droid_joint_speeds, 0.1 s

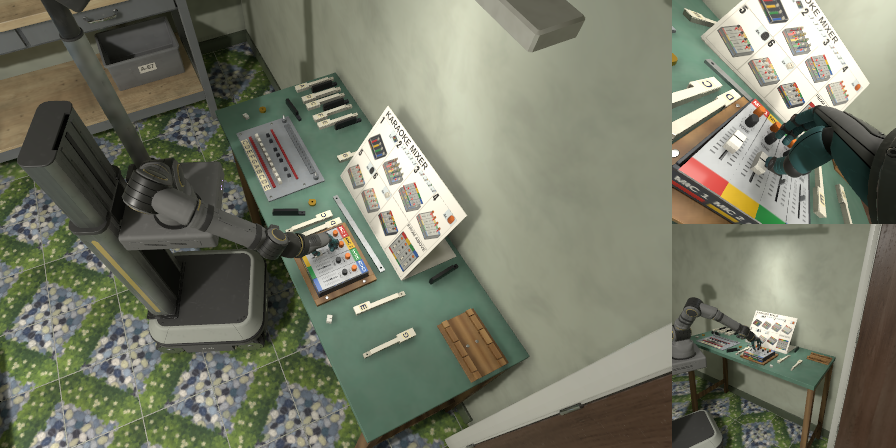R joints 83 40 56 106 24 24 -83, 505 -179 74, 20 7 -98, 92 34 21, 28, tips 13 20 104, 20 60 105, 5 61 105. Torso joints 502. Base. Camera 497 -791 1247, 3 51 -86, 100 -5 1

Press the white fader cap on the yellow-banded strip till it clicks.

[0.01, -0.15, 0.04, -0.03, 0.02, 0.11, 0.12, 0.52, 0.000, 0.000, 0.000, 0.000, 0.000, 0.000, 0.000, 0.000, 0.000, 0.001, 0.000, 0.000, 0.00]
